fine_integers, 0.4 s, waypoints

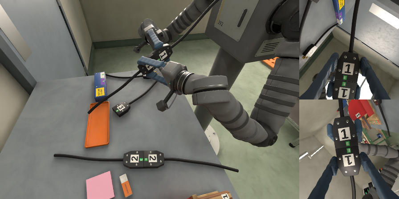R 436 78 242, 5 100 4, -44 6 -90, 54. L 504 117 211, 40 -88 -24, 44 -4 90, 53. Camera 612 532 507, -19 -65 -74, -96 27 1
43559,7831,24234,-14866,3842,3212,5363,50371,11656,21103,16619,7238,249,5339

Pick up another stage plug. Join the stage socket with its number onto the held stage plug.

43595,7852,24195,-14880,3787,3260,7279,50399,11653,21078,16649,7195,261,4365
